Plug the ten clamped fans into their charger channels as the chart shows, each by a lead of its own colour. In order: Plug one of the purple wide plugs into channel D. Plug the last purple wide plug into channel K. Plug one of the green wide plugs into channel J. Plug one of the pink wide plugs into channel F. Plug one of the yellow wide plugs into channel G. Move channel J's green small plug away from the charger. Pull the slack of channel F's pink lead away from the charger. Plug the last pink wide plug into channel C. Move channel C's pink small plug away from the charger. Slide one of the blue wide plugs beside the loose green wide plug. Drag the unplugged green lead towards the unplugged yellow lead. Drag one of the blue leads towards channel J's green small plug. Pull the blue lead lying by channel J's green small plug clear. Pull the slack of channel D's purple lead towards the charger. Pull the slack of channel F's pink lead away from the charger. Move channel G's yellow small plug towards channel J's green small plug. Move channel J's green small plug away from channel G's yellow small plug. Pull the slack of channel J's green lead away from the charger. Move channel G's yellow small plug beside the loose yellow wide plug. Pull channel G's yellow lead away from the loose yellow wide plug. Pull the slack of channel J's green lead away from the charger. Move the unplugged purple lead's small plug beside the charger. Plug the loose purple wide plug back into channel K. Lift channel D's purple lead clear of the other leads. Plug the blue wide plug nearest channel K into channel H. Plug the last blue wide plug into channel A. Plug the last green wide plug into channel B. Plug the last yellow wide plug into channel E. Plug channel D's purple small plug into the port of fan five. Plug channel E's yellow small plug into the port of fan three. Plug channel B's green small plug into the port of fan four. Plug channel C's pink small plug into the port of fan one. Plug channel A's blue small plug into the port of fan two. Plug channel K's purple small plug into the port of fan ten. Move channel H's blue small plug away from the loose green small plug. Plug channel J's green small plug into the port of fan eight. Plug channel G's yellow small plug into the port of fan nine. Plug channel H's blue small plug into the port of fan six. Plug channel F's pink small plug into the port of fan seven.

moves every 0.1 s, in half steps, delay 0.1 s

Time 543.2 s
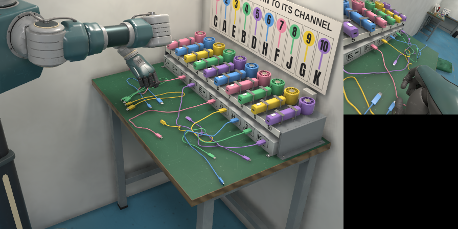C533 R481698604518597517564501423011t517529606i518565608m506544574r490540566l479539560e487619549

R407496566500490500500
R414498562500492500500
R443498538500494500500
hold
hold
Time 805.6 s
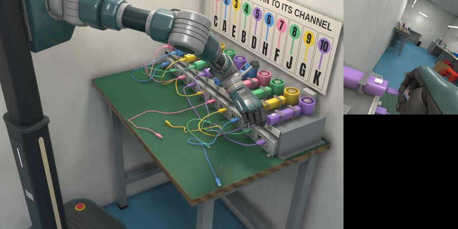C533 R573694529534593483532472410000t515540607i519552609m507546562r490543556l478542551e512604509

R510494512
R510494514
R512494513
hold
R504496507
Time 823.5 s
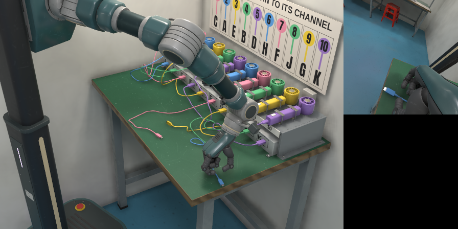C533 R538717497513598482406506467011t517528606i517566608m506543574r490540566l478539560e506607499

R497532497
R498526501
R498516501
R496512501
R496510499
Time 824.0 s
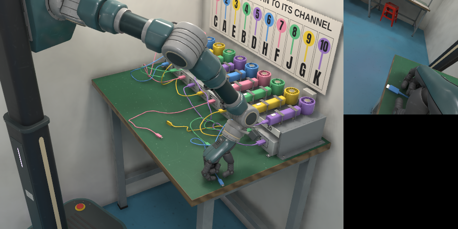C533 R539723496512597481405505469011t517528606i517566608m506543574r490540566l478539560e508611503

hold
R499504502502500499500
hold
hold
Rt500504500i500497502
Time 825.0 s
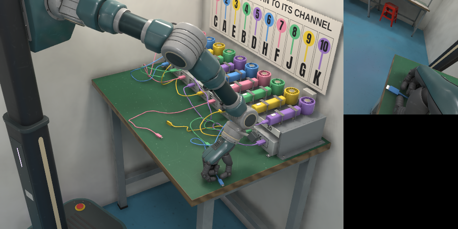C533 R538723496511598481405505469004t517533606i518561607m506543574r490541566l478539560e508612504

Rt500502500i500496501
Rt500502500
Rt500502500i500496501
Rt500502500i500496501
Rt500501499i500498500
Rt502509494i502492495m500500498r500500498l501501498
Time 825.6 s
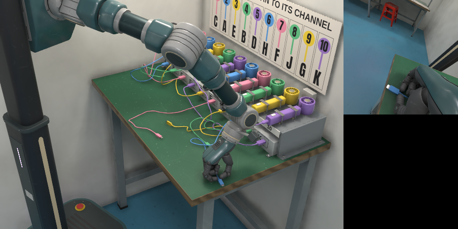C533 R538723496511598481405505469000t517536606i519557607m506543574r490541566l478539560e508612504

Rt502516489i503485490m500500497r500500497
Rt503519488i504483489m500500497l501500497
Ri503482489m500500497r500500497l500500497
Rm500500497r500500497
R499500502t502519488m500500497r500500497l501500498
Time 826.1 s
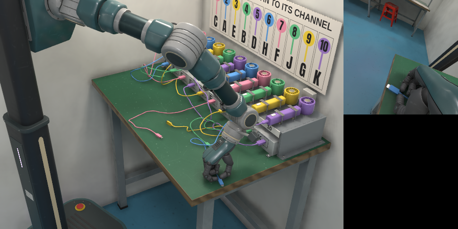C533 R538723496511598481405505469000t518536606i519557607m506543570r490540563l479539556e508612504

R499494502m500500497r500500497l501501498
R499486502
R495478506t502518488i504483488m500500497r500501497l500500498
R488470510t502514492i503486491m500500497l500500498
R483466512500498500500t501509495i502491494m500500497r500501497
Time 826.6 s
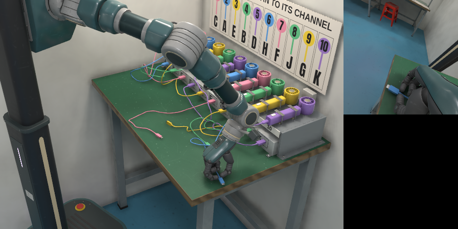C533 R538721496512598481405505469000t518536606i518557608m506543566r490541559l479540553e508610502

R480464517500494500500t501508495m500501498l500501498
R474462518500492500500r499501499
R470460524500490500500m500501499
R467460523500488500500
R472466519500490500500
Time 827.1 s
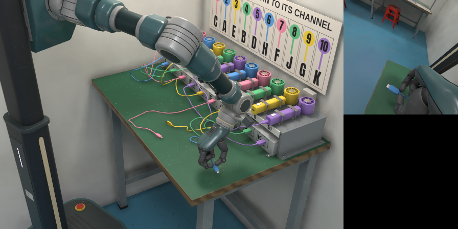C533 R533712501513598482407505464000t518536606i519557608m506545563r490542556l479541551e504604495

R484482509500494500500
R495494504
hold
hold
hold
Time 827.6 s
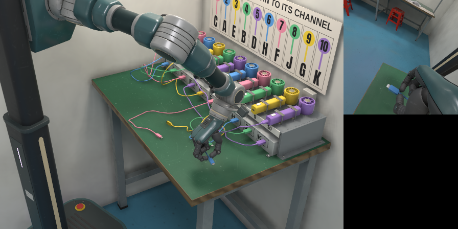C533 R530708503514598483409506459000t518536606i519557608m506545562r490542556l478541551e501601492

hold
R496500501
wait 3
R490506480500510500500
R481512458500522500500
R477514444500528500500
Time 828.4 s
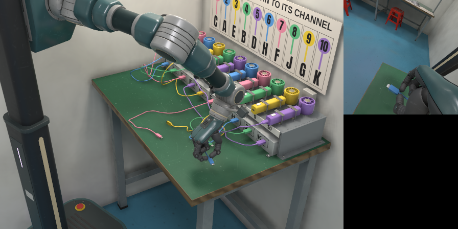C533 R529709502513598483408505461000t518536606i519556608m506545562r490542556l478541551e501601492

R475514445500526500500
R477514451500524500500
R478516454500522500500
R479516458500522500500
R480516460500520500500
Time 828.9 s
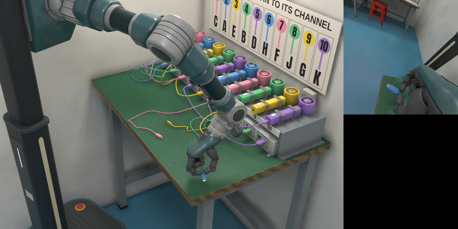C533 R524713489509598480402505483000t518536606i519556608m506545562r490542556l478541551e499600489

R480518462500518500500t500508496r500501499l500501500
R483516465500516500500
R489510476500510500500
hold
hold
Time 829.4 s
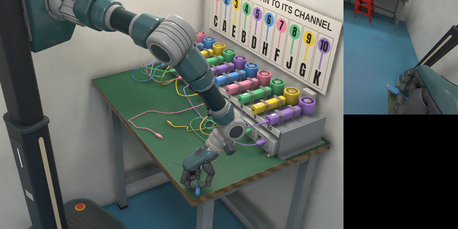C533 R520717479506598479400505498000t518536606i519556608m506545562r490543556l478542550e500601489

R497498503
hold
hold
R499504517500504500500
R500508534500506500500
R502512541500508500500
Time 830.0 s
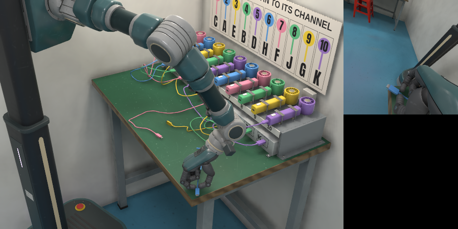C533 R520717480506598479400505498000t518536606i519556608m506545562r490543556l478542550e500601490

R503512537500506500500
R500514529500504500500
R499514519
R497514511
R498514507
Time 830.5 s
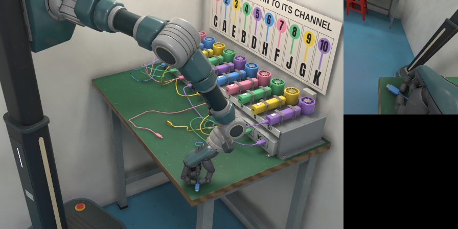C533 R521721489504598479400505503000t518536606i519556608m506545562r490543556l478542550e503605494

hold
hold
Rt500509496i502490494
hold
Rt500508496i502492495
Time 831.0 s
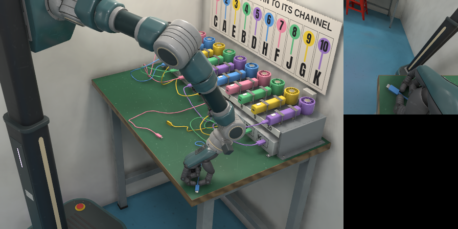C533 R521723489504598479400505503000t518535606i519556607m506545562r490543556l478542550e504606495

Rt500503499i501497499
Rt500499500i500501500
Rt500498500
Rt500497500i499502500
Rt500497500i499503500
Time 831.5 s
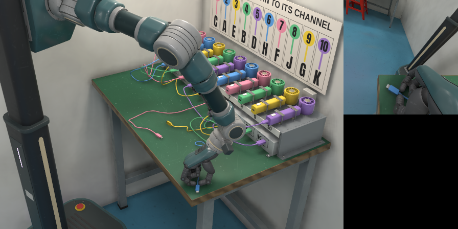C533 R521723489504598479400505503001t518535606i519557607m506545562r490543556l478542550e504606495

Rt500494500i499508500m500500502r500499502l500499501
Rt500494501i499510500m500499506l501497503
Rt500497500i499509501m500498507r500500505l500499504
Ri499506501m500499507r500499504l501498504
Rm500500506r500499507l501499505
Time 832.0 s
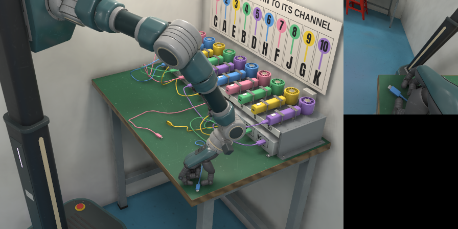C533 R521723489504598479400505503012t518528606i518567607m506543569r490542559l478540554e504606495

Ri499503501
R498498501i499502502r500499503l500501503
R496486501i500501502m500500501r500500502l500500502
R497470503i500500502
R498452513499494498500i500498500r500500501
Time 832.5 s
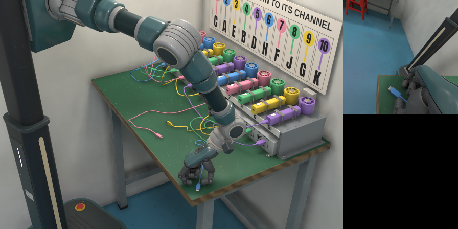C533 R521722490504598479400505503013t518528606i517569609m506543574r490540566l479539559e503606495

R499442525499488498500i500497499
R503442545499480498500
R507450558498476501500
R511466576498470501500
R515482590500468500500i500499500
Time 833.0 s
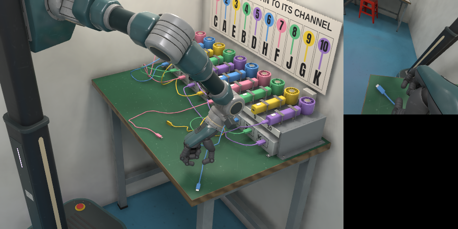C533 R522709499508597479401506488011t518528606i517566608m506543574r490540566l479539560e499599488

R516492595500466500500
R516494595500466500500
R516494595500468500500e536520550
R516494595499468498500e536518558
R518496593499466498500
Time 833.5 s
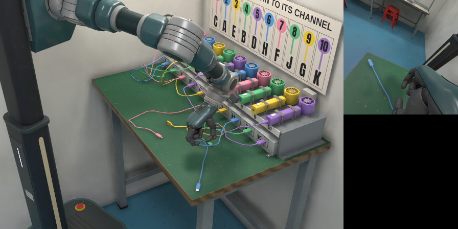C533 R527707524514598483409506460011t518529606i517566608m506543574r490540566l479539560e505604497

R513502586500468500500
R514518573500472500500
R514534559502478499500
R509546535500486500500
R503546516500492500500
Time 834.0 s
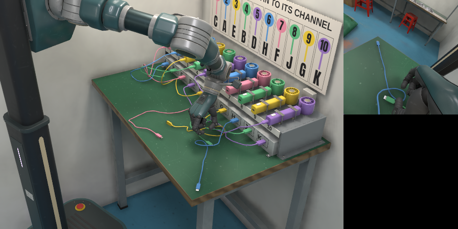C533 R532711543517598487421506439011t518529606i517566608m506543574r490540566l479539560e513610513

R497530505
hold
R498498499
hold
hold
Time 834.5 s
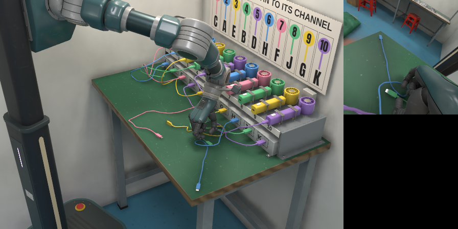C533 R532717544518598487423505437011t518529606i517566608m506543574r490540566l479539560e514613518

hold
hold
R500498500
hold
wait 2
R489500512504512493500t500504500i501496500
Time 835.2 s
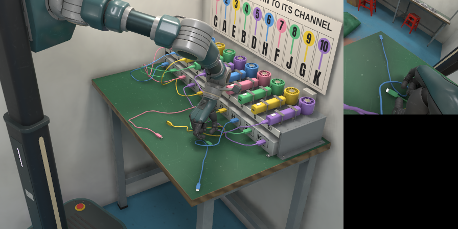C533 R532717544518598487423506437011t518529606i517566608m506543574r490540566l479539560e514613518

R482502524509522487500t500505499i501495498m500500499r500500499l500500499
R478504530510526484500t500501500i500498500m500500501r500500499l500501500
R479504527510524486500t500501499i500497499m500501500
R483510520507518489500t501507496i502491496m500500498r500500498l501501498
R489516512505512494500t500501500i500499500m499500500r500500501l501500500
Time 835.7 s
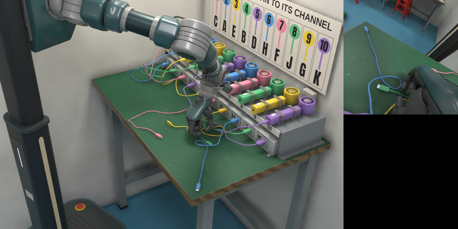C533 R529718550526596490414518453005t518532605i518561607m506544574r490540565l478540559e514613517

R494518506t500504499i500496499m500500499r500500499l500500499
R497516503t500497503i499505503m500500502r500500501l500499501
R498514501m500500501r500500501
R496512499
Rt499499500
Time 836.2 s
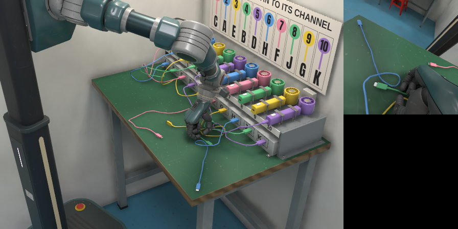C533 R528722551527596490412520456003t518534606i518561608m506543574r490540566l479539559e514615518

R498500501
hold
hold
R503500495500496500500i499500500
R506500492500492500500
R509502489498490501500
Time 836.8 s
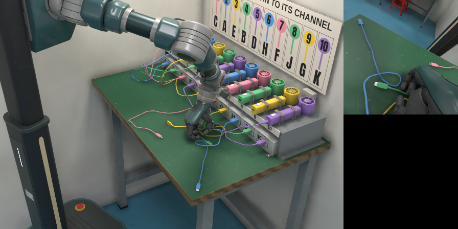C533 R529723551527596490413519454004t517533606i518561608m506543574r490540566l479539559e514615519

R509502487497488503500
R507502488495486506500
R507502488496486507500
R505502488494488508500
R502502487492488509500
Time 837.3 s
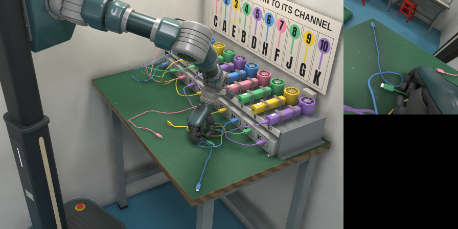C533 R531723548523597490418514444004t517533606i518561608m506543574r490540566l479539559e514616520

R500504487492490509500
R499504490494492508500
Ri499501501
R498502494i499502501
R497502497498500501500
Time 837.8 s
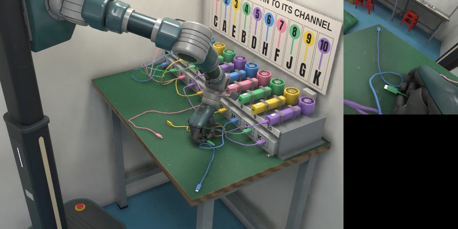C533 R531723546518598487421506439003t517533606i518560607m506543574r490540566l479539559e515617522

R497502497i499502502
hold
Ri499503502
R499502498501498498500i499503502
R503504497
R503504497500498500500i499503503e503498510
